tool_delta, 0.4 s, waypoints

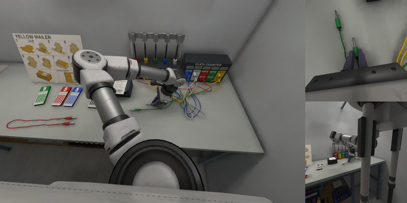R 10 569 399, -49 87 -3, -6 0 100, 14. Base. Head 4 54. Camera 584, 0 81 59, 100 0 0

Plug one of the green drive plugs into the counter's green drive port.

R535498424499501503487 B500500500 E499500
